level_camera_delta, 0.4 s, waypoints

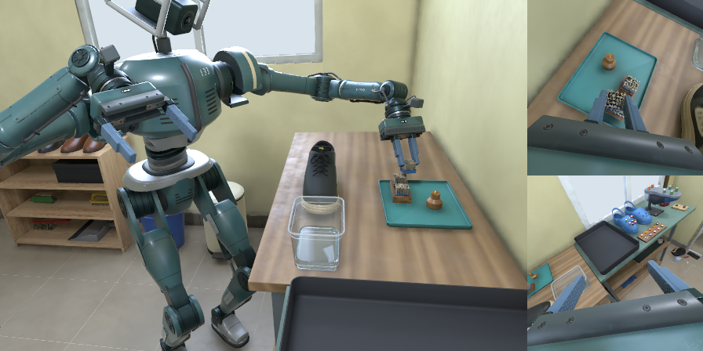R -182 203 600, 64 53 -55, -65 0 -76, 110. L 363 429 969, 5 77 -64, -100 0 -9, 29. Base. Camera 517, -3 42 91, 100 7 0

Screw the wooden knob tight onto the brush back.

L485499510499533500471 B500500500
